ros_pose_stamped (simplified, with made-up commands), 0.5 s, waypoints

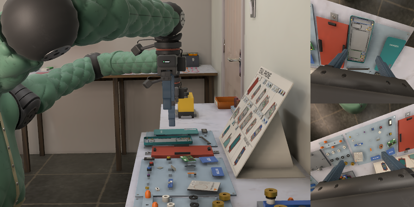R 621 81 1051, 0 0 -100, -12 99 0, 110. L 549 473 908, 0 1 -100, -22 98 1, 84. Camera 856 -1072 1269, -23 96 -19, 97 23 -3
right_pose: {position: {x: 0.6211, y: 0.0811, z: 1.0512}, orientation: {x: -0.062, y: 0.998, z: -0.002, w: 0.001}}
right_gripper: {position: 0.1100}
left_pose: {position: {x: 0.5490, y: 0.4732, z: 0.9083}, orientation: {x: 0.109, y: -0.994, z: -0.003, w: 0.001}}
left_gripper: {position: 0.0840}

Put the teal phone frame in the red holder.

right_pose: {position: {x: 0.5462, y: 0.1485, z: 0.9924}, orientation: {x: -0.102, y: 0.995, z: -0.001, w: 0.002}}
left_pose: {position: {x: 0.5460, y: 0.4536, z: 0.8830}, orientation: {x: 0.126, y: -0.992, z: -0.002, w: 0.001}}
